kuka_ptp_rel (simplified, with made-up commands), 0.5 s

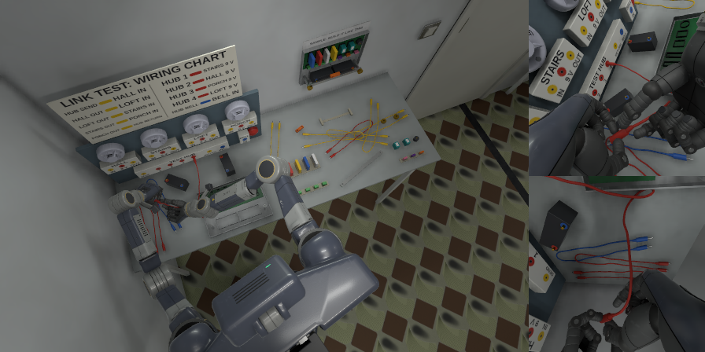R joints 6 89 -123 76 23 -17 -77, 609 127 192, 79 61 1, -15 21 -97, 16, tips 15 25 124, 15 68 125, 6 43 74, -10 40 66, -21 39 60. L joints 10 60 -23 52 40 -89 -43, 637 147 184, -10 14 -98, -58 79 17, 1, tips 18 -35 107, 19 -56 107, 7 -45 62, -10 -43 56, -22 -42 51. Torso joints 691. Base. Camera 50 -22 1474, 31 -18 -93, -57 -82 -3

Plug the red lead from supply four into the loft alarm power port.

R: PTP_REL {A1 -0.02, A2 0.17, A3 -0.16, A4 -0.20, A5 0.21, A6 0.30, A7 -0.03}
R: GRIP(9.7)
R: SET_thumb({thumb_x 0.1, thumb_y 3.8, thumb_z 0.1})
R: SET_index({index_x 0.6, index_y -5.3, index_z 0.6})
L: GRIP(0.0)
